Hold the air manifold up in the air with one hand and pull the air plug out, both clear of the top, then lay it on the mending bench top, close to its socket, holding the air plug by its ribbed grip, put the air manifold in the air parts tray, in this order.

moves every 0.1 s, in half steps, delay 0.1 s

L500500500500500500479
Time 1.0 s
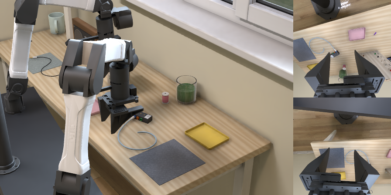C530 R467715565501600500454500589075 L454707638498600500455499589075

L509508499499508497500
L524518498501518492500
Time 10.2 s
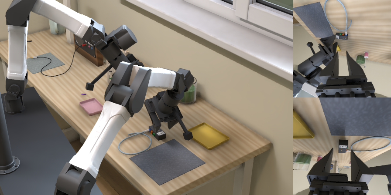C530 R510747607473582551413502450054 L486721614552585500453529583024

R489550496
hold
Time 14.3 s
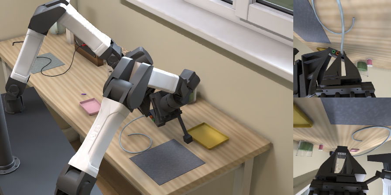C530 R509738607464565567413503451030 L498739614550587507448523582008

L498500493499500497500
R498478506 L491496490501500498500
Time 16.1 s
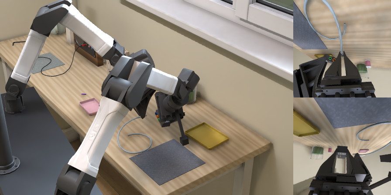C530 R515738607481568571403499475030 L495742618539592510452511587008

R568480495492566499500 L528552573512516532500
R568478495491566497500 L519560558510512525500
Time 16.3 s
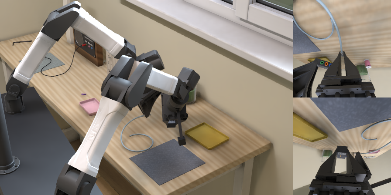C530 R520739606494571570400498494029 L498746625530595513455502589008

R569476498491566497500 L507560539506508517500
R576472503493568495500 L502556524505504510500
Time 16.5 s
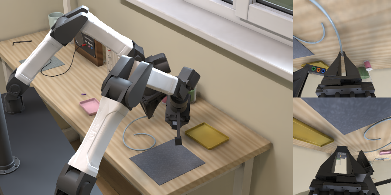C530 R524740604507575566401498513029 L500750629524596514458497591008

R575478505493568497500 L499550515
R566494501492566499500 L500542511
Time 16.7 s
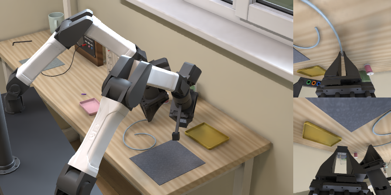C530 R530737604521576562406500533030 L499755630521597514460495591008

R562508493489566502500 L503528510502500501500
R556514487486564503500 L503526510
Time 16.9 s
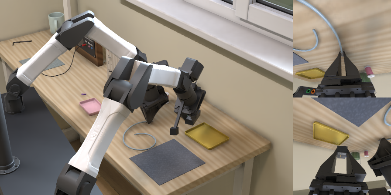C530 R536735604533577555414501551030 L499756630521597514460495591008

R547512490488554504500
R540506491491542501500
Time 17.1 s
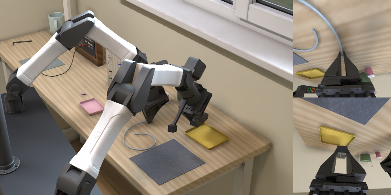C530 R541737603541580544425502566030 L499756630521597514460495591008

R524500498496526500500
R515498499498514499500
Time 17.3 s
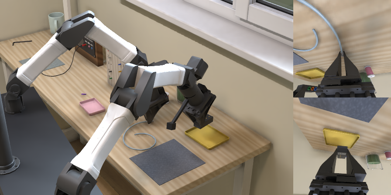C530 R543737602545581537432504574030 L499756630521597514460495591008

hold
hold
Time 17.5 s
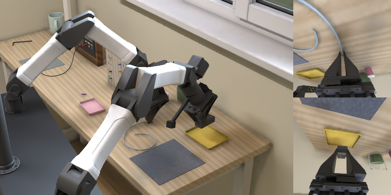C530 R544737602546582535435504576030 L499756630521597514460495591008

L501526509502500501520
hold
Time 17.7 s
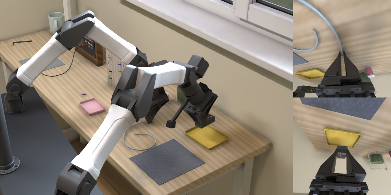C530 R544737602546581535435504576030 L499756630521597514460495591008

hold
hold
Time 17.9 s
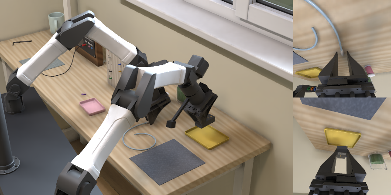C530 R544737602546581535435504576030 L500756631523596515460495591028

L493522506
L493506506
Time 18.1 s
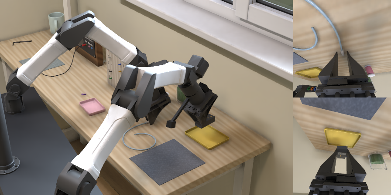C530 R544737602546581535435504576030 L500756631523596515460495591028

L491486507
L482458513
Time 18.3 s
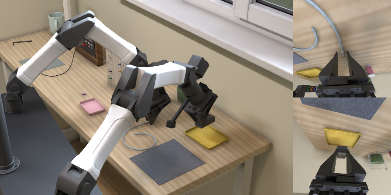C530 R544737602546581535435504576030 L500756631522596515460495591028

L473428520
L463406531
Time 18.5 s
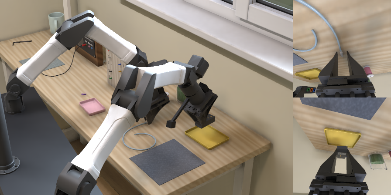C530 R544737602546581535435504576030 L498754631519597514460494591028

L451402539
L445420539
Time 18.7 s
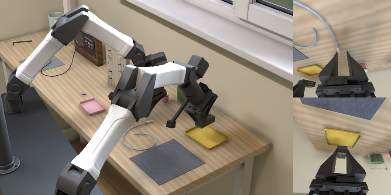C530 R544737602546581535435504576030 L495747634520597515460494591028

L447442534
L460468521499500502500
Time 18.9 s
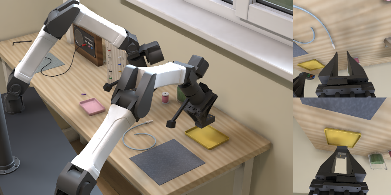C530 R544737602546581535435504576030 L491740638522596516459494591028

hold
hold
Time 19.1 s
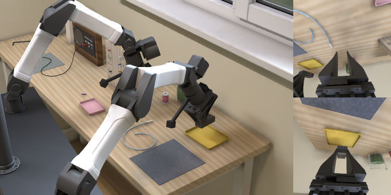C530 R544737602546581535435504576030 L488738639521596516459494591028

hold
R506530502503502499500
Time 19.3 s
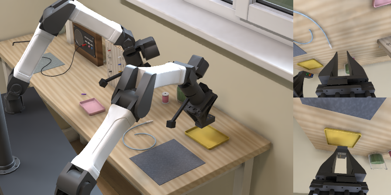C530 R544737602546581535435504576030 L488738640521596516459494591028

R506558502504502500500
R504584500504502500500
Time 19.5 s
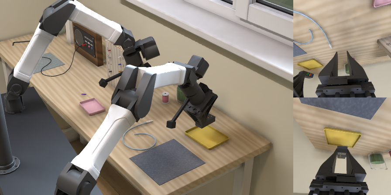C530 R544738603547581536435503576030 L488738640521596516459494591028

R503590497504502501500
R503578497
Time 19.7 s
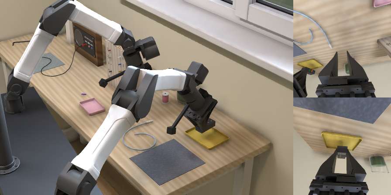C530 R544746603547580537435503576030 L488738640521596516459494591028

R503562497
R501540498
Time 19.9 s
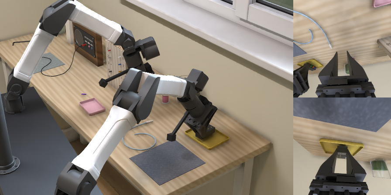C530 R545750603547580538435502576030 L488738640521596516459494591028

R501524498
hold
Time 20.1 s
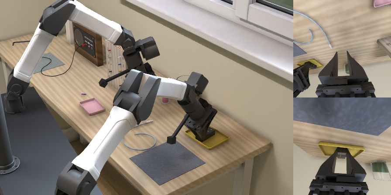C530 R545751603547580538435502576030 L488738640521596516459494591028

R500520496499500502500
hold
R498520495
hold
R498520493499500504523
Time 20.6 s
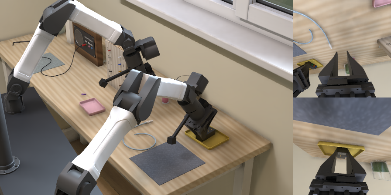C530 R545751603547579538435502576030 L488738640521596516459494591028

hold
hold
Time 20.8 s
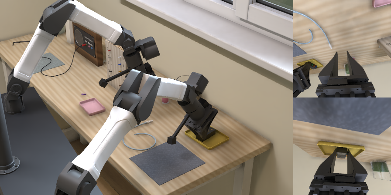C530 R545751603547579539435502576045 L488738640521596516459494591028

hold
R496516492
R496500492
R493480491
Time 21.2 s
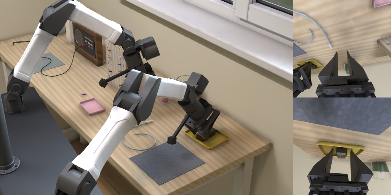C530 R545751603547579539435502576053 L488738640521596516459494591028

R485448482
R479414471
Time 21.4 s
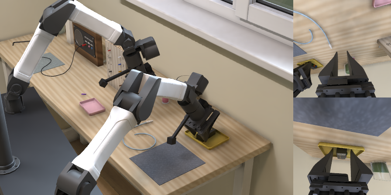C530 R544751603546580538435502576053 L488738640521596516459494591028

R472392460
R467392456
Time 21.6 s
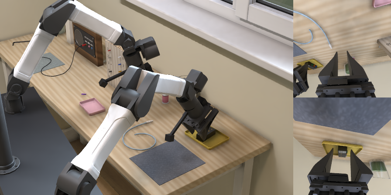C530 R542746599546581536435503576053 L488738640521596516459494591028

R464410453
R465434455
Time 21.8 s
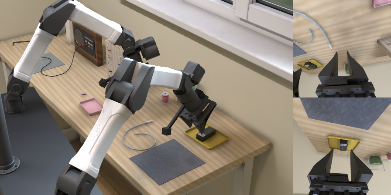C530 R539737596546581537435502576053 L488738640521596516459494591028

R474462467
hold
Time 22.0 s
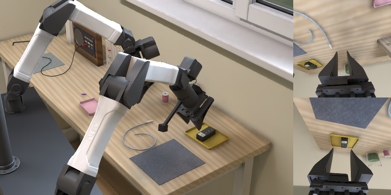C530 R537732592546580537435502576053 L488738640521596516459494591028

R494488493
hold
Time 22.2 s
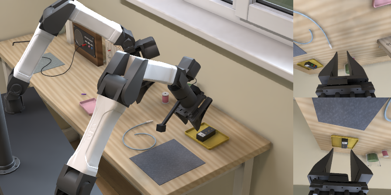C530 R536732590546581537435502576053 L488738640521596516459494591028

hold
hold
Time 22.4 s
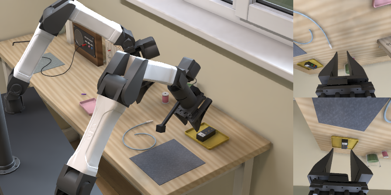C530 R535732590546581536435502576053 L488738640521596516459494591028

hold
hold
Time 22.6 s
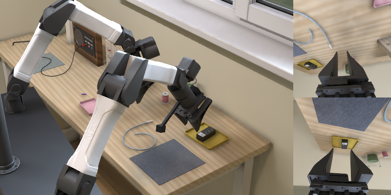C530 R535732590546581536435502576053 L488738640521596516459494591028

hold
hold
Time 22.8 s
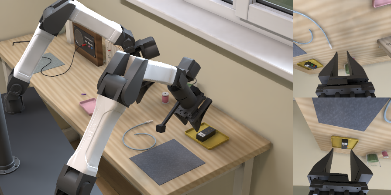C530 R535732590546581536435502576053 L488738640521596516459494591028

hold
hold
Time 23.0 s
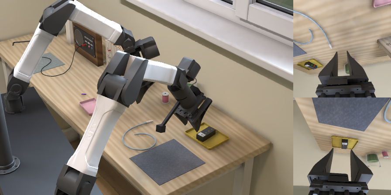C530 R535732590546581536435502576053 L488738640521596516459494591028

done
